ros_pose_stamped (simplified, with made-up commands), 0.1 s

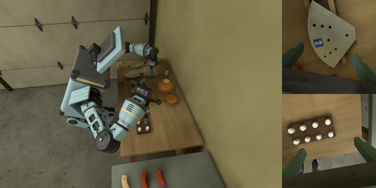R 420 -363 1025, 1 0 -100, 0 -100 0, 110. L 618 270 870, 0 0 -100, 47 88 0, 110. Base. Camera 331 -851 1769, 9 66 -74, 99 -14 0
right_pose: {position: {x: 0.4195, y: -0.3626, z: 1.0251}, orientation: {x: -1.000, y: 0.000, z: -0.004, w: 0.001}}
right_gripper: {position: 0.1100}
left_pose: {position: {x: 0.6176, y: 0.2705, z: 0.8700}, orientation: {x: 0.245, y: 0.970, z: -0.001, w: 0.002}}
left_gripper: {position: 0.1100}
base: {forward: 0.0000, left: 0.0000, turn_left: 0.000}

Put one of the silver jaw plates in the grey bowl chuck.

right_pose: {position: {x: 0.4197, y: -0.3624, z: 1.0252}, orientation: {x: -1.000, y: 0.000, z: -0.004, w: 0.001}}
left_pose: {position: {x: 0.6186, y: 0.2694, z: 0.8460}, orientation: {x: 0.245, y: 0.970, z: 0.003, w: 0.002}}
base: {forward: 0.0000, left: 0.0001, turn_left: 0.000}
